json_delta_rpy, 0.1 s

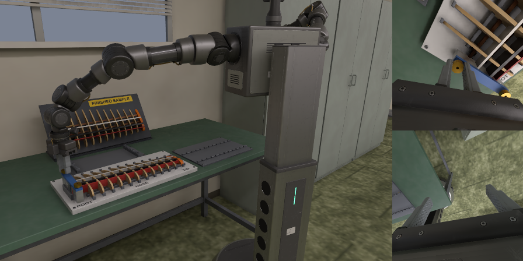R 493 -386 1128, 0 0 -100, 13 -99 0, 110. L 149 858 910, 0 0 -100, -79 -61 0, 22. Base. Camera -988 816 1383, 87 -39 -29, -41 -91 0

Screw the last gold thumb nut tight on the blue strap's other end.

{"left": {"rotation": {"roll": -0.1, "pitch": 0.0, "yaw": -0.2}, "grip": 0.33}}
